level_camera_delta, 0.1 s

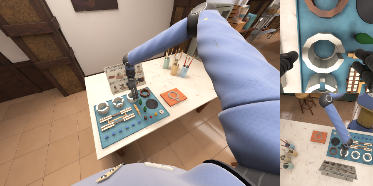R -74 679 625, 0 100 0, 44 0 -90, 121, tips 0 -73 177, 15 71 178, -15 71 178. Base. Head -3 47. Camera 781, 0 74 68, 100 0 0

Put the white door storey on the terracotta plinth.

R499506500500499500501t500500499i500500500m500500500 E501500
